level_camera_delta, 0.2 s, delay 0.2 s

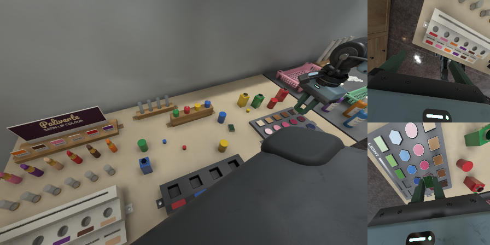R 449 377 385, -1 100 1, -28 -2 96, 22. L -421 275 -100, 0 100 0, 85 0 53, 110. Base. Head -32 50. Camera 1254, 0 77 64, 100 0 0

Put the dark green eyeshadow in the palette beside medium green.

R546533432500490500498 L500500500 B500500500
